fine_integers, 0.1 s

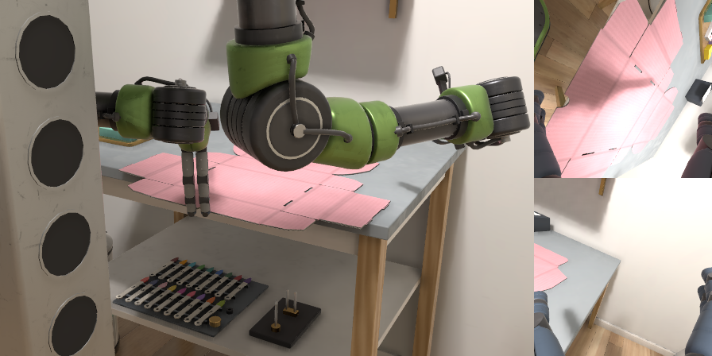R 584 -335 911, 97 16 -16, 21 -88 43, 126, tips 0 -103 126, 12 100 130, -12 100 130. L 348 38 822, 55 24 -80, 69 41 60, 126, tips 0 103 127, 12 -100 130, -12 -102 129. Base. Camera -512 -556 1170, 83 45 -34, 48 -88 2
58361,-33536,91057,21484,6831,19057,12610,0,-10323,12650,1151,9997,13014,-1152,9997,13014,34776,3797,82241,13459,23015,7245,12610,0,10275,12686,1151,-10035,12988,-1151,-10246,12865,0,0,0

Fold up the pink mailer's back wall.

58353,-33557,91027,21476,6830,19060,12610,0,-10319,12655,1151,10177,12885,-1152,10177,12885,32930,6499,81002,19265,20999,12149,12610,0,10287,12673,1151,-10156,12804,-1151,-10187,12869,8,-20,-1
